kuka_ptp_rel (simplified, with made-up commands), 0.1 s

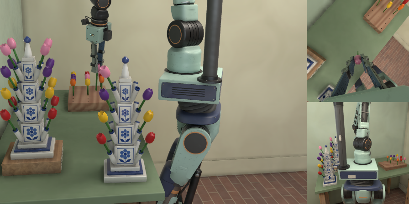R joints 40 8 55 133 -32 42 51, 384 4 289, 13 -22 -97, -24 -95 19, 24. Torso joints 425. Base. Camera -147 1579 643, 17 -94 -29, -98 -19 3

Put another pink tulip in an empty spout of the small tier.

PTP_REL {A1 -2.61, A2 -1.89, A3 1.71, A4 0.57, A5 1.35, A6 0.88, A7 2.60}
GRIP(1.5)
